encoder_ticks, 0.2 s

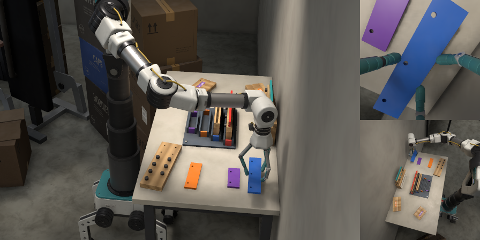R joints 59 46 -67 67 70 -82 18, 642 -448 66, 0 0 -100, 100 -1 0, 57, tips 0 -38 199, 28 17 199, -28 17 199. Torso joints 520. Base. Camera 536 -2008 1381, -10 82 -57, 99 12 0
2721,2569,1290,2805,2849,1118,2257,57,0,-38,199,28,17,199,-28,17,199,520,0,0,2048

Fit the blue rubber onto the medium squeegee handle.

2718,2579,1291,2826,2847,1115,2269,42,0,-21,196,19,3,196,-19,4,196,520,-16,6,2048
